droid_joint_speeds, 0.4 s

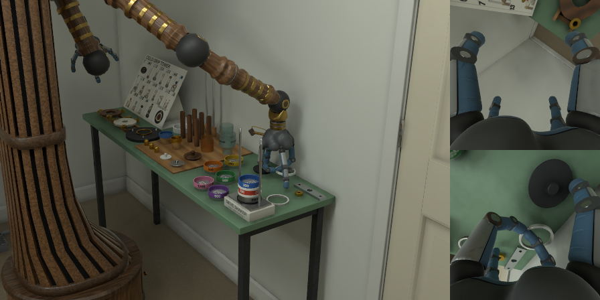R joints 64 59 -109 56 72 -59 23, 634 -586 31, 0 0 -100, 94 -34 0, 0, tips 0 -9 161, 116 0 177, 0 10 161, -115 0 177. L joints -64 31 132 132 -5 -79 -9, 396 581 246, 39 42 -82, -23 -82 -53, 195, tips 0 110 179, 110 0 179, 0 -110 179, -110 0 179. Torso joints 532. Base. Camera -670 -2182 951, 52 77 -37, 83 -56 0

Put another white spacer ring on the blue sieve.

[0.25, 0.25, -0.03, 0.46, 0.04, -0.15, -0.10, 1.00, 0.000, 0.000, 0.000, 0.000, 0.000, 0.000, 0.000, 0.000, 0.000, 0.000, 0.000, 0.000, 0.00, 0.00, 0.00, 0.00, 0.00, 0.00, 0.00, 0.00, 0.000, 0.000, 0.000, 0.000, 0.000, 0.000, 0.000, 0.000, 0.000, 0.000, 0.000, 0.000, -0.001, 0.000, 0.000, 0.000]
